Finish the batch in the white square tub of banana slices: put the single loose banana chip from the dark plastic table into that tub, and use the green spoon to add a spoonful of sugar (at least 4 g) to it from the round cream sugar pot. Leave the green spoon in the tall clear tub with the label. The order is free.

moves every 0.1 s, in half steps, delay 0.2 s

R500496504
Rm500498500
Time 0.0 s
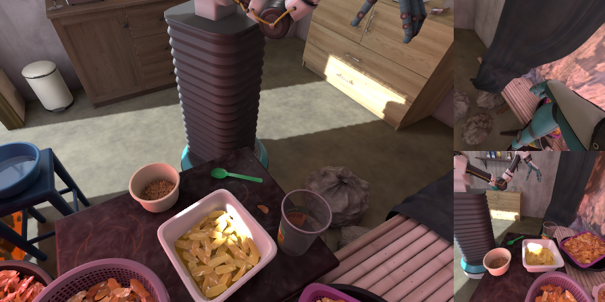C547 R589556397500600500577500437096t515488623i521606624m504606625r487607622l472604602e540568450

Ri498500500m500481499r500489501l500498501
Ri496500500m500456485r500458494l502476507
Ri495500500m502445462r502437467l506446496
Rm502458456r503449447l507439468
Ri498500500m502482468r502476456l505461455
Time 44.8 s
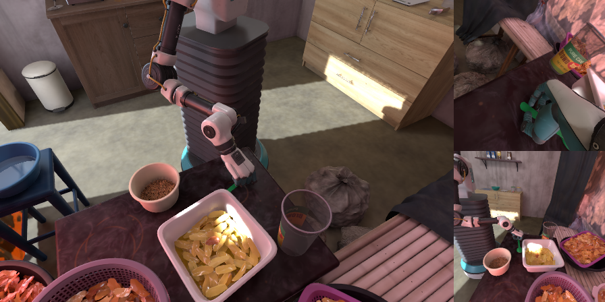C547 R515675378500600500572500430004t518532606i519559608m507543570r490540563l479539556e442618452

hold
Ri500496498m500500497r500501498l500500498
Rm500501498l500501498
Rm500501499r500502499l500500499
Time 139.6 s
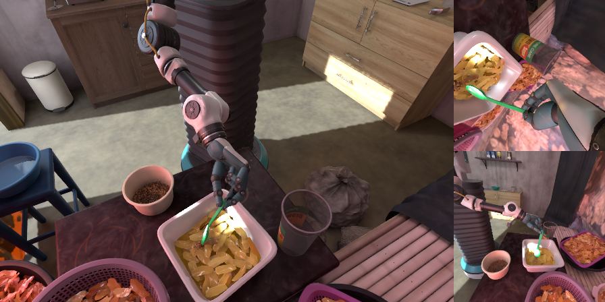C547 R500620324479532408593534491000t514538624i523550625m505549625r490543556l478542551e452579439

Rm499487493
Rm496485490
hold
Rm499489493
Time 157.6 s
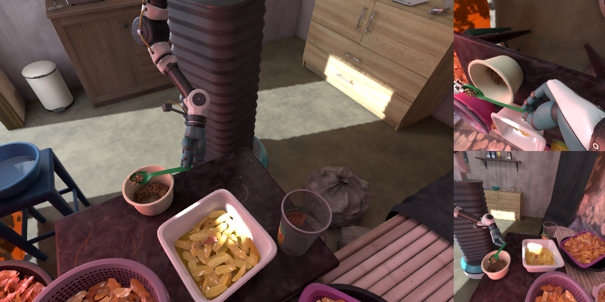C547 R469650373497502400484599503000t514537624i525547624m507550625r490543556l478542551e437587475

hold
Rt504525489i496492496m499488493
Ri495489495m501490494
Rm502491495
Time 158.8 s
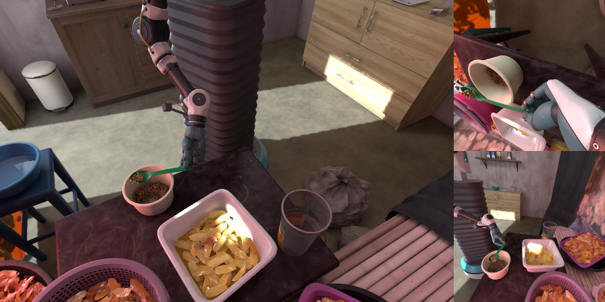C547 R469650373497502400484599503000t514538624i524549625m505549625r490543556l478542551e437587475

hold
Rt503524490i498484492m503493496
Ri501481491
hold
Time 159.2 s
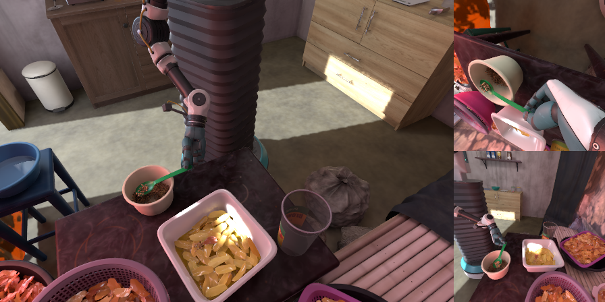C547 R469650373497502400484599503000t514538623i517551625m502548624r490543556l478542551e437587475

Rt501523490i498485493m501491495
Rt501524490i497488495m500489494
hold
Ri496490495m499488493
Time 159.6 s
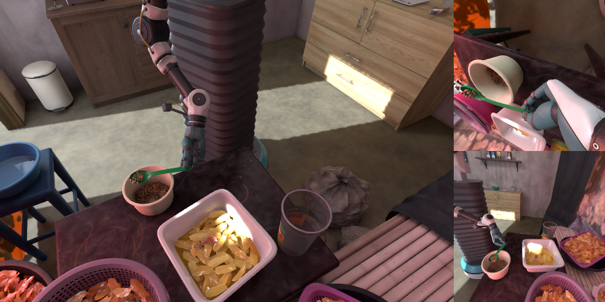C547 R469650373497502400484599503000t515538624i524548624m506550625r490543556l478542551e437587475

hold
hold
hold
hold
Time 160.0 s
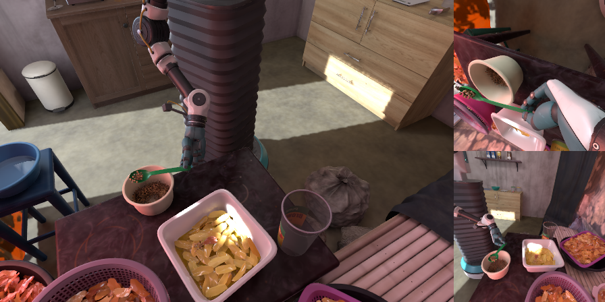C547 R469650373497502400484599503000t515537624i525548624m508550625r490543556l478542551e437587475

hold
hold
R506490494496502498500
R509482487492504495500
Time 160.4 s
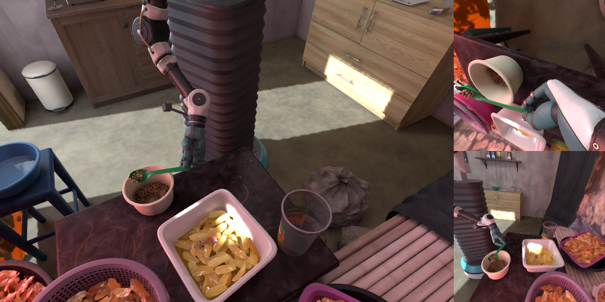C547 R469650373497502400484599503000t515537624i525548624m508550625r490543556l478542551e437587475

R513476481488506493500
R515476481488506493500t501525489m497488493
R519478481490504495500
R525480480492502497500
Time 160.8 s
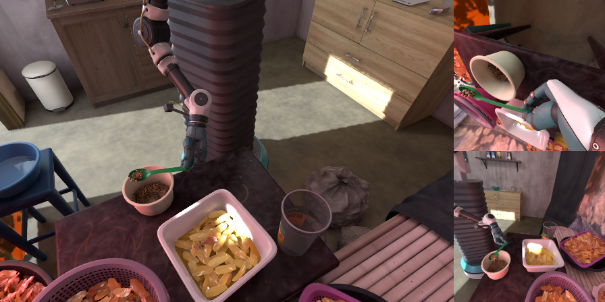C547 R471646370494496400488599497000t515537624i525548624m508550625r490543556l478542551e438587473

R535482478494498496500t503525489m501489493
R547484477496494498500
R560484474498492500500
R568484472500490500500
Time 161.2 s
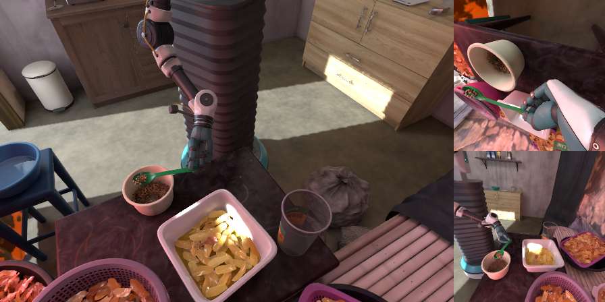C547 R476643366493491401491599492000t514538624i525548624m504550625r490543556l478542551e442588471

R572484469500488500500
R574486467500486500500
R574488465500486500500
R574488463500486500500
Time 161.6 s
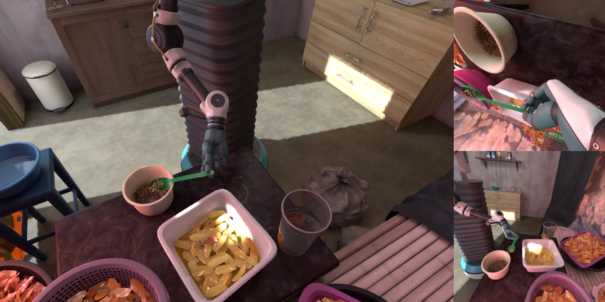C547 R489640360500491400492599491000t515538624i525548625m505550625r490543556l478542551e450590467

R570492461500486500500i494489494
R568496460502486498500
R563496458504488494500
R559494458503490490500i499484493m500490495
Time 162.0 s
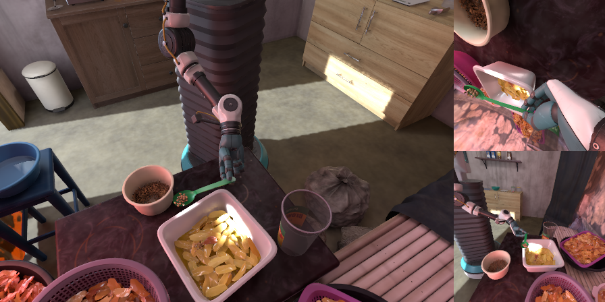C547 R504639352510491401493599490000t514538624i522550625m505549624r490543556l478542551e460591462

R550490461505496482500t502524490i500483492m500491495
R540488465506502474500
R528486470508506467500t500525489i496488494m497489493
R519486477510508465500
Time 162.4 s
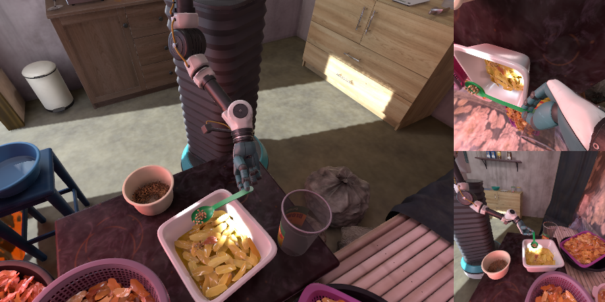C547 R515638344514492401503600493000t516537624i525548624m508549625r490543556l478542551e470589455

R513484479510508465500i495490496
R509482479508508465500
R505482482508510465500i495488494m502490494
R503480482510512465500
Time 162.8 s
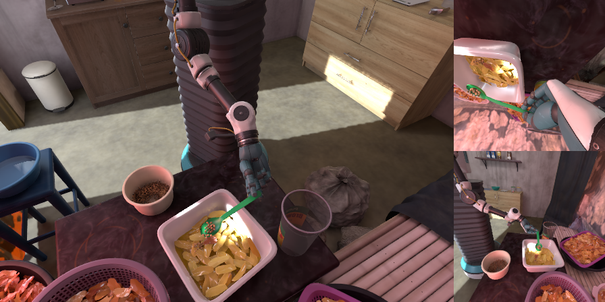C547 R519636338507496400527596498000t514537624i524549625m503549624r490543556l478542551e473588450

R499478482510512465500i497486493
R495476484508512467500i501483492m503491495
R491476487508512467500
R489476485508514467500t501525489i495489494
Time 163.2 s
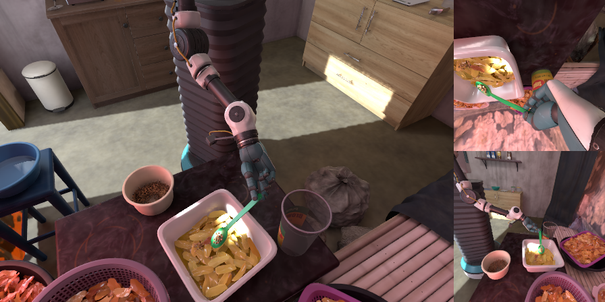C547 R519633334499501400549587501000t515538624i524550625m503549624r490543556l478542551e473586447

R487476483508514467500
R489476485508514467500
R487474485508514467500i495491495m496488493
R483476485510514467500
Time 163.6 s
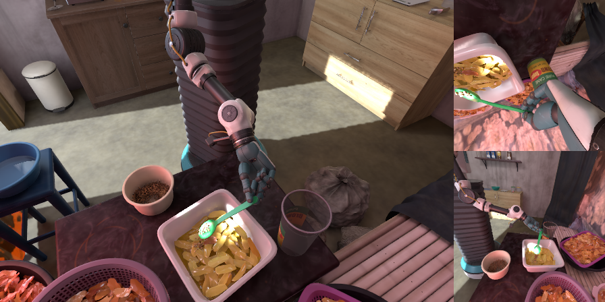C547 R516629331490509401568574500000t515538624i526547624m509550625r490543556l478542551e470585445

R479476483510512467500
R477476481510512467500
R475476482512514467500
R473476482512514469500
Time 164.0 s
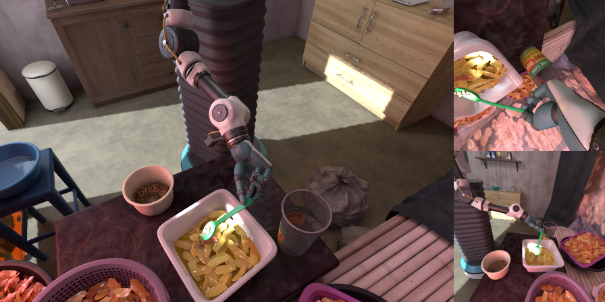C547 R512625327484518403583556497000t515538624i525548624m509550625r490543556l478542551e466584442

R473476484512514469500t502525489i495490496
R475478484512514471500
R481480487508510475500
R485484491505508482500
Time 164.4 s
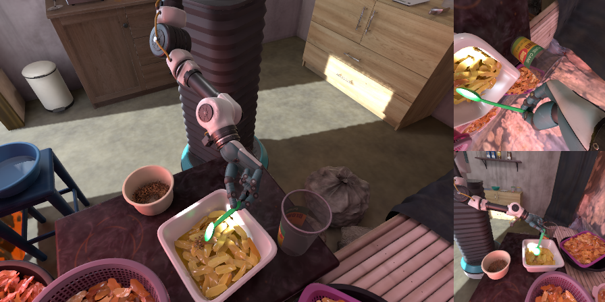C547 R507622323480531407593537492000t515538624i525548624m508550625r490543556l478542551e460581439

R492490497503504490500t503525489i496489494
hold
hold
R502498504
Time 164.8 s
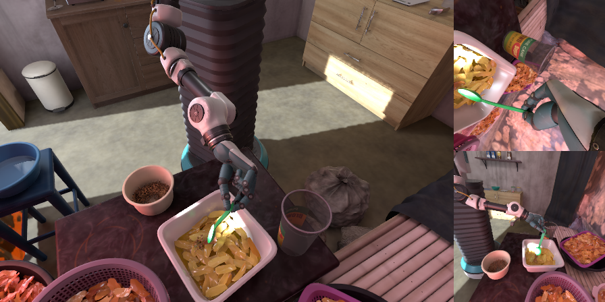C547 R504620321480537409596527489000t515538624i524548624m508550625r490543556l478542551e457579437

hold
Rm496487492
hold
hold
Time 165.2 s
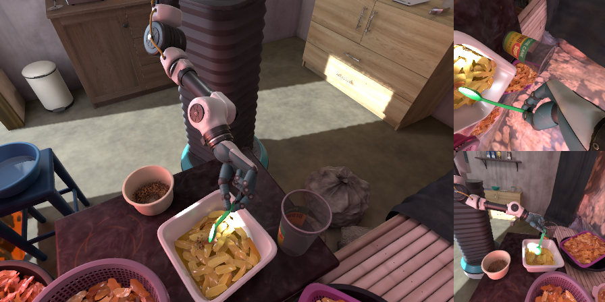C547 R504620321480537409596527489000t515538624i523549624m508550625r490543556l478542551e457579437

hold
hold
hold
hold
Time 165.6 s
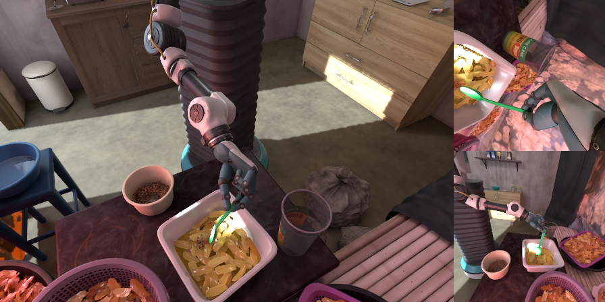C547 R504620321480537409596527489000t515538624i523549624m508550624r490543556l478542551e457579437

hold
hold
hold
Rt504525489i497489495m497487492
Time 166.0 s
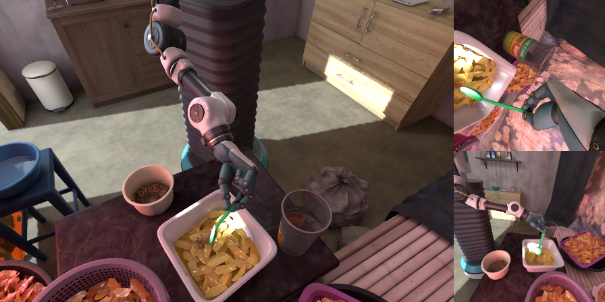C547 R504620321480537409596527489000t515538624i523549624m508550624r490543556l478542551e457579437

R496490506500500502500
R489478511500498504500
R477460521503496508500i495490495m499488493
R462442533505494510500
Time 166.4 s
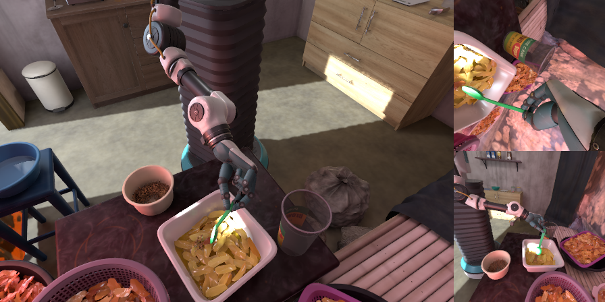C547 R504619322479537409596528490000t515538624i525549624m505550624r490543556l478542551e456579437

R449438547509492515500
R438448560514490523500i497487494m498488493
R432470570518490527500
R431494577522490529500
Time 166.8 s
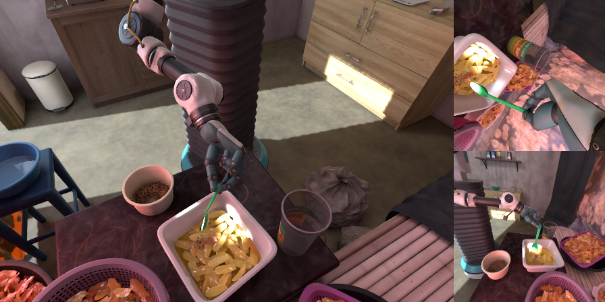C547 R495609329481539410593536495000t515538624i521550625m507549624r490543556l478542551e441574437

R435518578526490528500i501483492m499491495
R443534574526490524500
R450546563521488517500
R457550549516488505500t501525489i498487494m497489493
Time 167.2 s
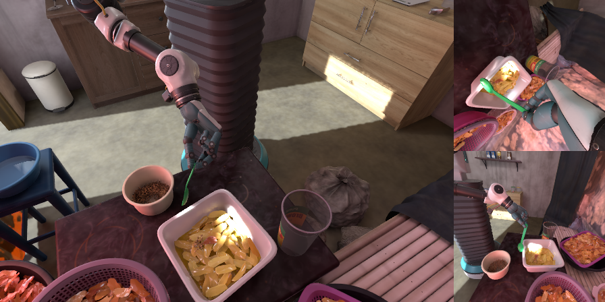C547 R482610344479548415584553509000t516538624i520550625m507548624r490543556l478542551e418553433

R462552536512488497500i497489495
R464552526509488491500
R467550522507488488500
R473540518505490490500t501525489i498487494
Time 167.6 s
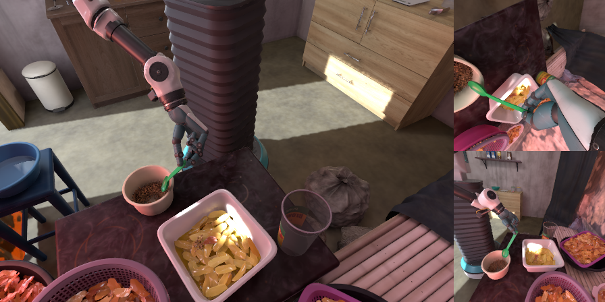C547 R474621353485556419581554522000t516538624i522550625m507549624r490543556l478542551e412540431

R483526513504494494500
hold
R500500504500498498500t501525489i500485493m498490494
hold
